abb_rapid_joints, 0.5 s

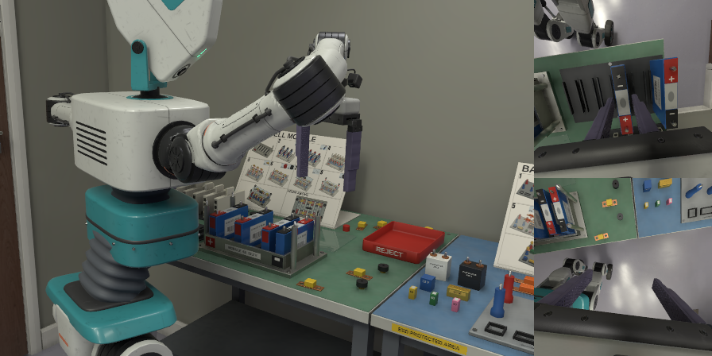R joints -2 116 32 122 -52 99 -137, 297 -325 1128, 0 0 -100, 0 -100 0, 128. L joints 101 93 -103 133 -92 89 -123, 297 377 916, 0 0 -100, -30 95 0, 38. Torso joints 359. Base. Camera -478 -1123 1399, 60 76 -24, 79 -61 3
T_ROB_R: MoveAbsJ [-1.6,116.1,32.2,122.2,-51.6,98.7,-136.8], vmax, fine, tool0;
T_ROB_R: g_MoveTo 128.0;
T_ROB_L: MoveAbsJ [101.0,93.2,-102.9,132.6,-91.7,89.2,-123.0], vmax, fine, tool0;
T_ROB_L: g_MoveTo 37.8;
Set_torso [359.5];
Set_base [0.0,0.0,0.0];

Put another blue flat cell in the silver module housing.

T_ROB_L: MoveAbsJ [99.0,93.0,-104.3,132.3,-93.8,86.5,-123.0], vmax, fine, tool0;
Set_base [0.0,-0.1,0.0];
